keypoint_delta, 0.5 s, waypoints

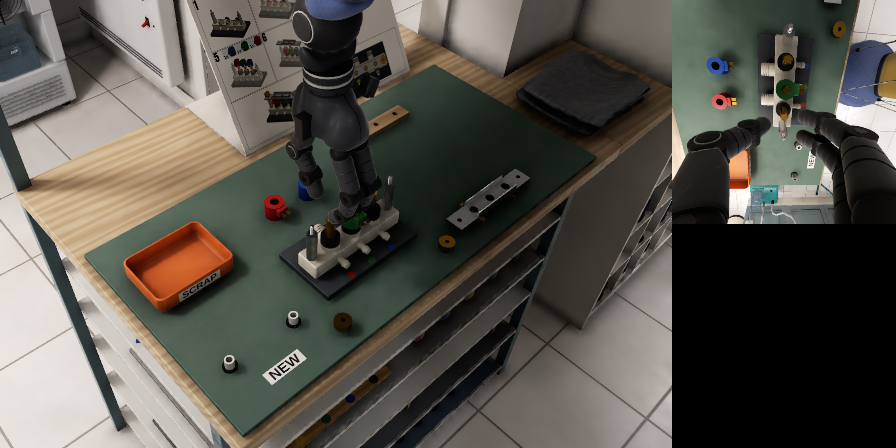R 15 640 668, 4 100 -4, 68 -5 -73, 34, tips 0 -29 177, 15 27 178, -15 28 178. Base. Camera 785, 3 72 69, 100 -4 0

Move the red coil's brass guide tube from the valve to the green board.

R502570499502500498496501505t500500500i500500500m500500501 B500500500
